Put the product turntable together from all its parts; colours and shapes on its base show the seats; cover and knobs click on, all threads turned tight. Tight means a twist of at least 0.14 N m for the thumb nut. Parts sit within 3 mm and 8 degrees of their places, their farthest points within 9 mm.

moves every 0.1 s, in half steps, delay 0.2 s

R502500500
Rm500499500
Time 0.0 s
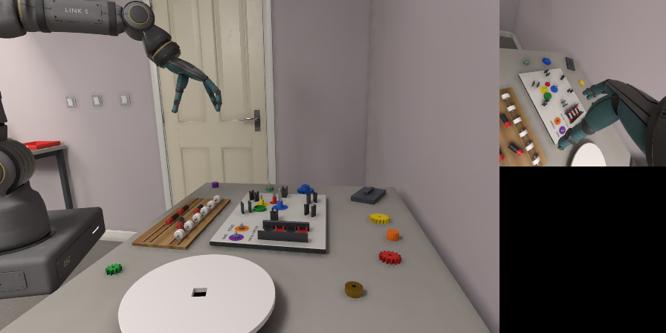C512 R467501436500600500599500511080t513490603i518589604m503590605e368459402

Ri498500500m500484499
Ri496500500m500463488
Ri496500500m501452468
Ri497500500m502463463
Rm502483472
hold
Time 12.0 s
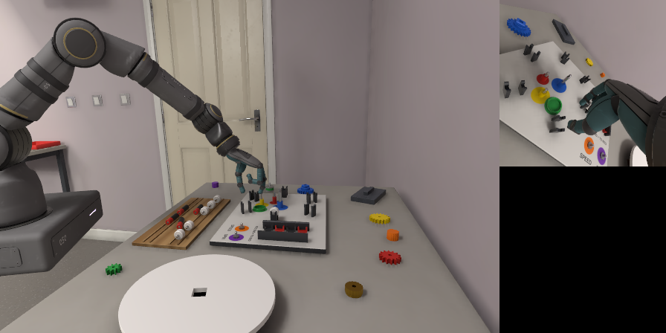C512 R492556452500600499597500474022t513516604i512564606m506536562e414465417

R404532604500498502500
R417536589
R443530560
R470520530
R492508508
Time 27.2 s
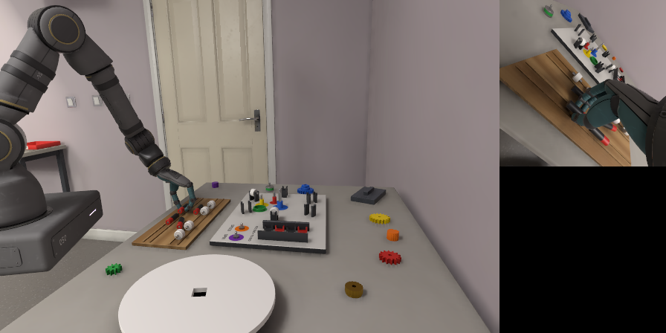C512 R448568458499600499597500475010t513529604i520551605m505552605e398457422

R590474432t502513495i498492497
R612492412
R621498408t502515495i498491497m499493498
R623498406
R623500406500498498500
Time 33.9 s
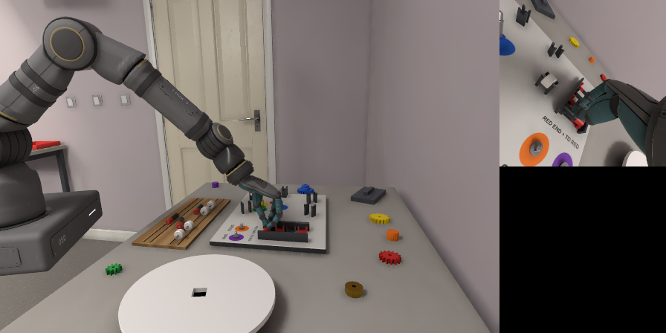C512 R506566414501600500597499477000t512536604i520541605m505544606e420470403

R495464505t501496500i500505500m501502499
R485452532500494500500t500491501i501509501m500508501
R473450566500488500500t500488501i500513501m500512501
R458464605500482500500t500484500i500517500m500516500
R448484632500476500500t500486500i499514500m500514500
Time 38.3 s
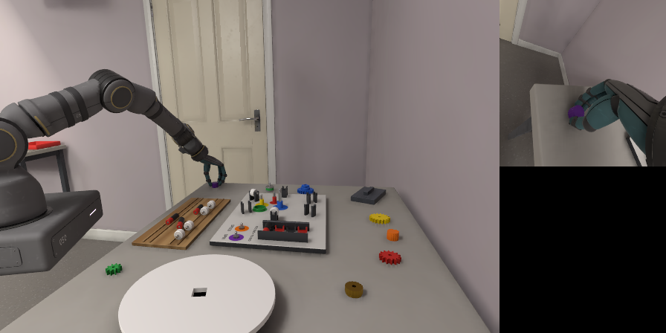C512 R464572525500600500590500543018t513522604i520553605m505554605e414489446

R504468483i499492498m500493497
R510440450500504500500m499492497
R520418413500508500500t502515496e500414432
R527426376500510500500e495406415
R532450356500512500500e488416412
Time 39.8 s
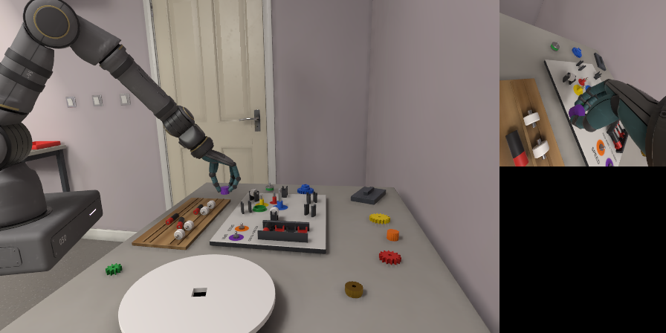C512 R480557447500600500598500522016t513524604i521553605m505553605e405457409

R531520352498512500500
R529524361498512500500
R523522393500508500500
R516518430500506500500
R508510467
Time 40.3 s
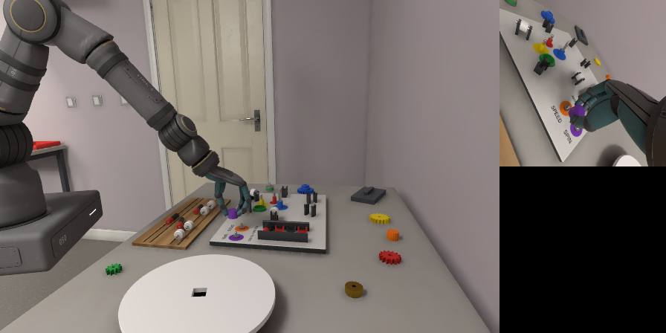C512 R487561415500600500599500513016t513524604i520553605m505553605e407458400

R505504486
hold
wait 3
R500500500
R498502500
R497502503502500500500
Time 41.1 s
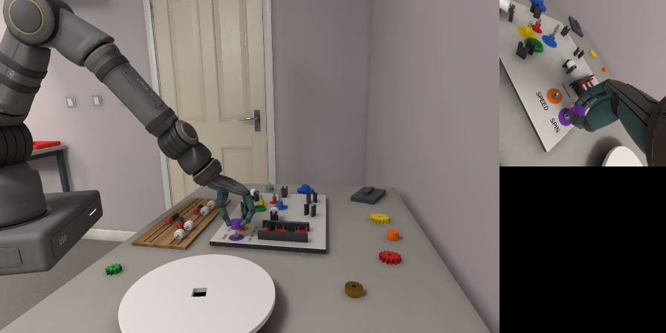C512 R488563410500600500599500511016t513524604i520553605m505553605e409459399

R497504503
R498506500502500500500
R500510500
R502510500
R502510500
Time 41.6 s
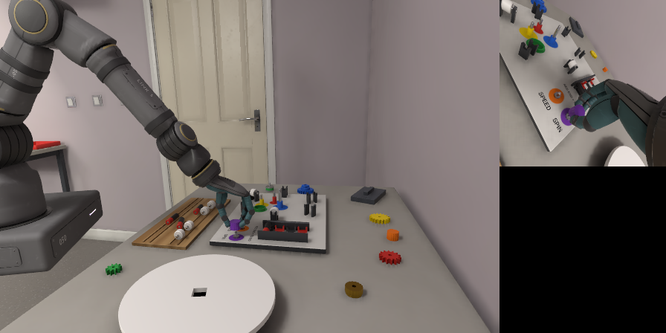C512 R488564411500600501599500511016t513524604i520553605m505553605e409459403

R501510498
hold
hold
R500502500
hold
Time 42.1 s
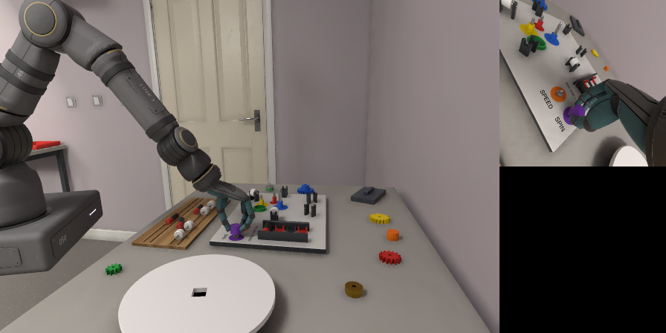C512 R488566411500600501599500511016t513524604i520553605m505553605e410460405

hold
hold
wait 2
R499502502
hold
hold
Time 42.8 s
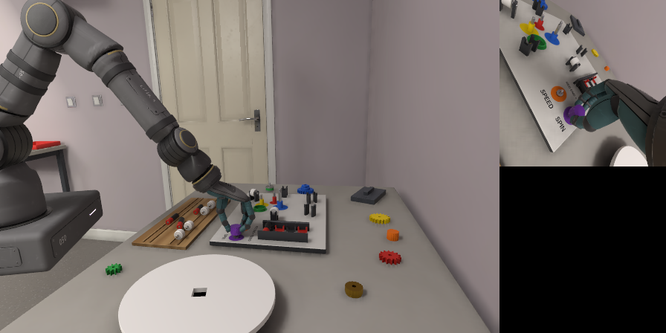C512 R488566411500600501599500511016t513524604i520553605m505553605e410461406

hold
R499500502t502508498i499495499m500496499
Rt501500500i500499500m500499500
Rt500499500i500501500m500501500
R499498502t500498500i500502500m500502500
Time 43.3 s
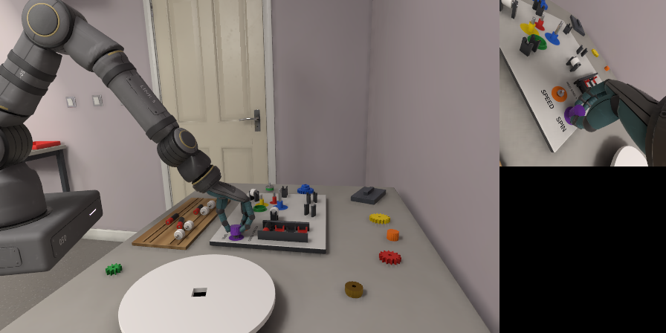C512 R488567411500600501599500511017t512524604i520553606m504554605e410461407

R498494500t500498500i500502500m500502500
R500488498t500497500i500503500m500502500
R501484496t501496500i500505500m500504500
R501482498498500500500t501497500m501504500
R502486500
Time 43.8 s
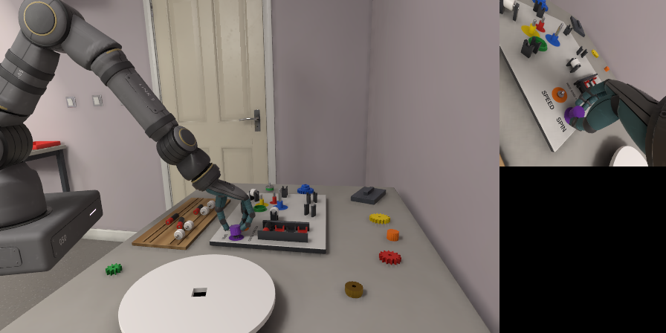C512 R487565411500600501599500511024t512520604i520557606m504557605e409460404

R502492500
hold
Rt500503500i500496500m500497500
Rt500505500i500494500m500495500
Rt500505500i500494500m500495500
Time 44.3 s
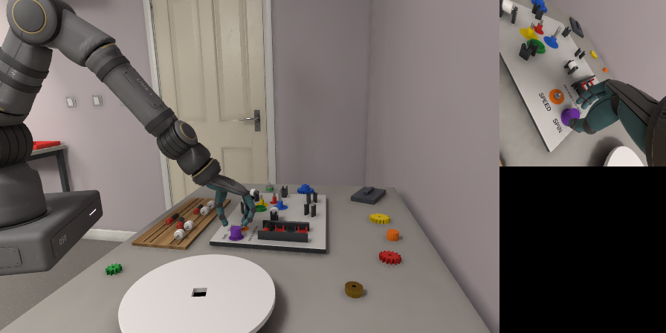C512 R488563411500600500599500511028t513519604i520559606m505560605e408459401

Rt500504500i500494500m500495500
Rt500504500i500494500m500495500
Ri500494500m500495500
Rt500504500m500494500
Rt500504500m500495500
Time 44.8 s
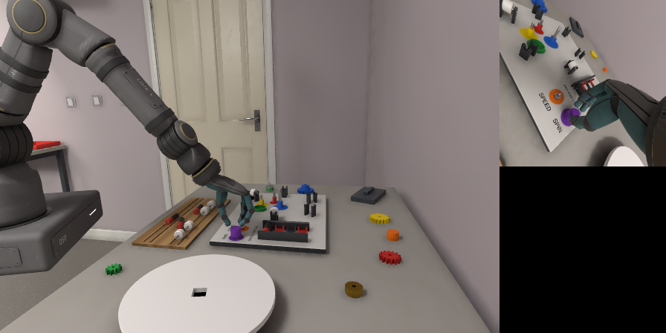C512 R487563411500600500599500511013t513525604i521550606m505552606e408459401

Rt500504500
Rt500504500
Rt500503499i499497499m500497499
Rt500501500i500499500m500500499
Rt500501500
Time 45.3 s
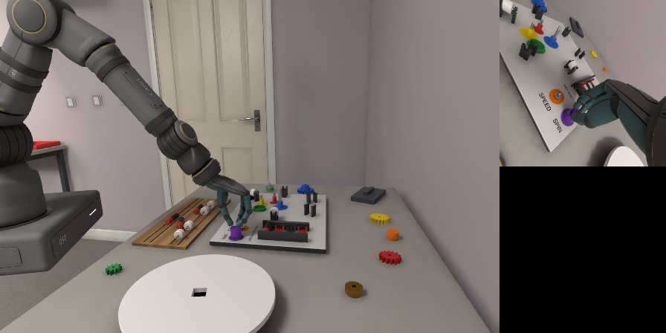C512 R488563411500600500599500511003t513531604i520547605m505546605e408459401

R500504498i500501500m500501500
R500510498
R500512500
R500512500
R500514500
R500518498t500501500
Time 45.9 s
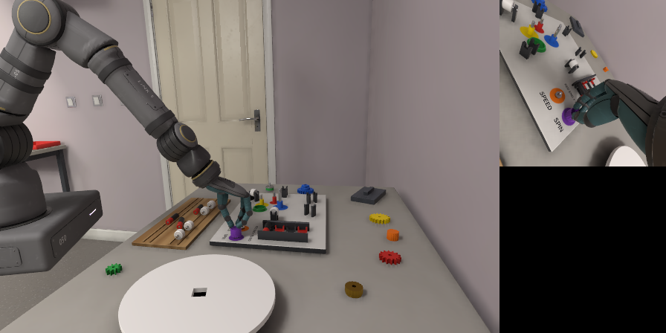C512 R487564411500600500599500511003t513531604i520546605m505547605e409459404

R501522498m500501501
R501524498
hold
Ri501502501m500501501
Rt500502500
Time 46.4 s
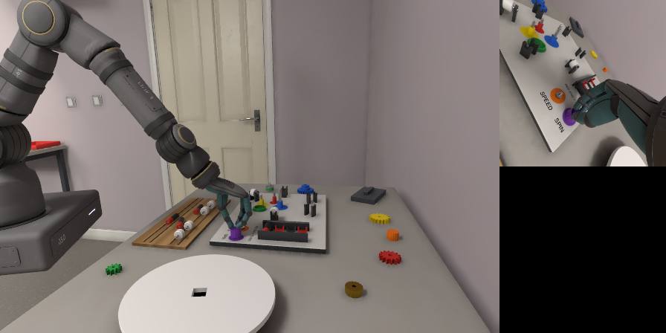C512 R487564411501600500599499511003t513531604i520546605m505547605e410460406

Rm500502502
hold
Rt500499500i501506501m500505502
R501512498t500497500i501508501m500508502
R500502498501500504500t500496500i501509501m501509502
R498494499501500504500t500496500i501509502m501509502
R502476500t500496500i501509502m501509502e487494423
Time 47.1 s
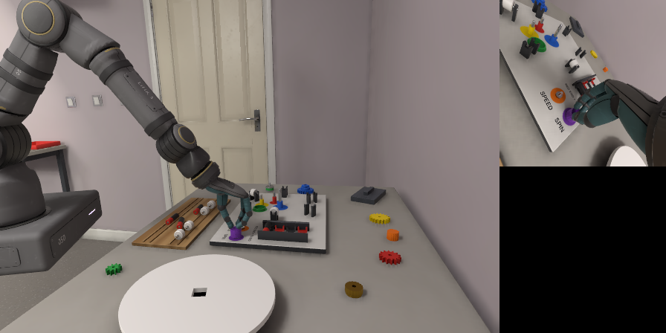C512 R487565411500600500599500511006t512530604i520548604m505548604e409460404

R506448499500500500500t500499500i500503500e474492403
R507418494i500498500m500499500e456488408
R501406498i499496499m499496499e450484438
R499406502e451482461
R499426502m500497499e463486476
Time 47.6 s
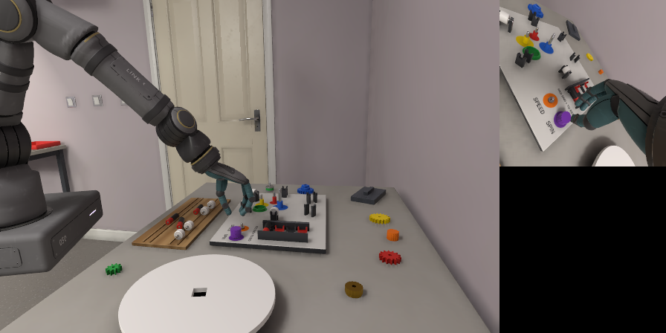C512 R488552411500600500599500511015t512527604i520554606m506555606e402457387

R500452500i500499500
R500478500m500499500
hold
hold
hold
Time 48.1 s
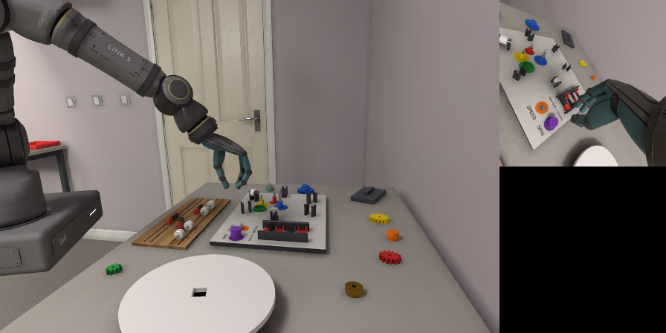C512 R487541411500600500599500511012t512527604i520552605m505552605e397455384

R502500500
hold
R499502502500498500500
R493508512499496502500
R483516525497492505500e503496522
R476522537496490509500e503492536
R468524547496486509500e499488548
R462522553496484509500e496488550
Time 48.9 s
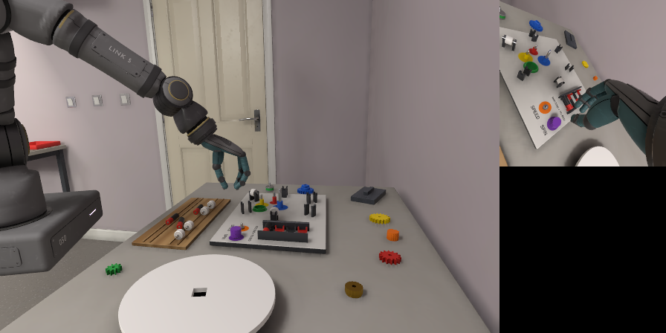C512 R485543414498600499599502514012t512527604i520552605m505552605e397455388

R458516556496484507500e489486554
R459508558497484503500e481486556
R461498557498486500500e474486552
R464490554501486498500e466486546
R467482549503488495500e464488536
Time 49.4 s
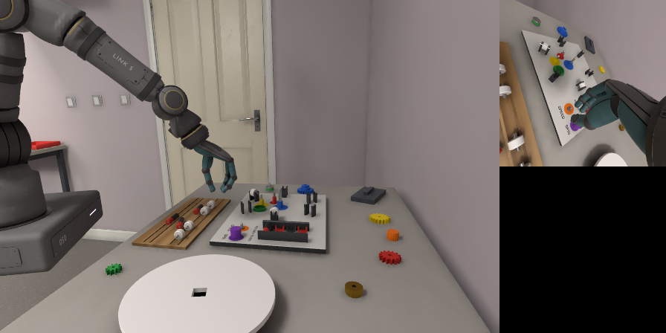C512 R476547427493600495596508526012t512527604i520552605m505552605e394452400

R474478546504490493500e464488528
R477478539506492492500e467490518
R483478531507494494500e472494511
R487484522505496497500e479496505
R493488514503498497500
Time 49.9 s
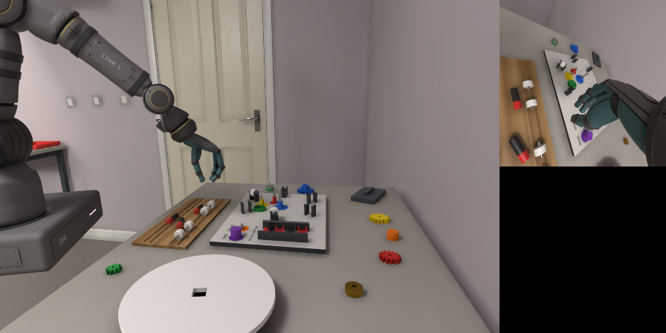C512 R469543438498600498594502534012t512527604i520552605m505552605e386449406

hold
hold
hold
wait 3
R503500497
hold
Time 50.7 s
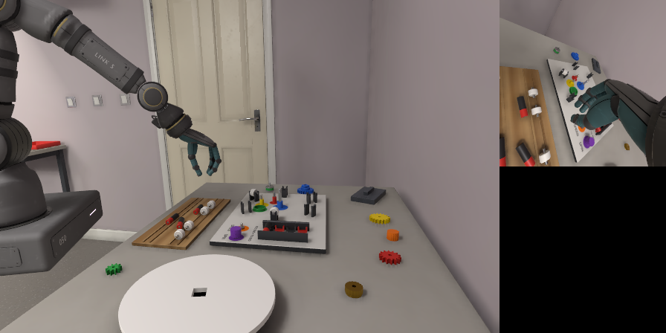C512 R468541440500600500593500536012t512527604i520552605m505552605e385449406

hold
hold
R500488498500492500500t500497500i500503500m500503500
R497480497500482500500t500492500i500508500m500508500
R493480496500466500500
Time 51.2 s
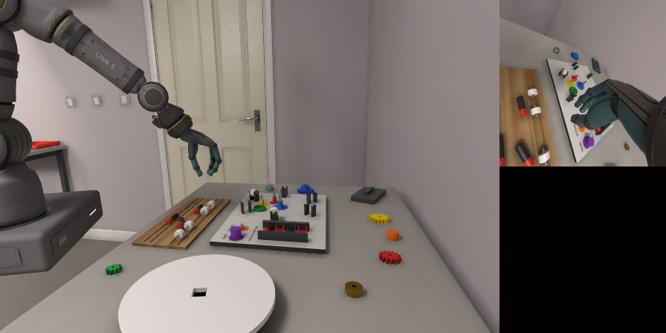C512 R468541440500600500593500537013t512526604i520552605m505552605e385449406

R490490494500452500500
R488496495500440500500
R488498495500426500500
R484498494502412500500
R482500492502402500500
